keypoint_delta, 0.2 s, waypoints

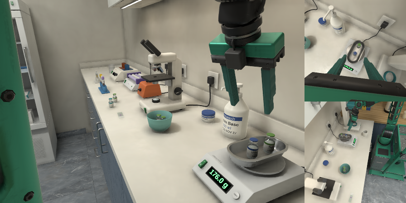R 226 172 461, 31 91 26, 65 0 -76, 70. Camera 412, -1 32 95, 100 4 0

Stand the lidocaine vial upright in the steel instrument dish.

done
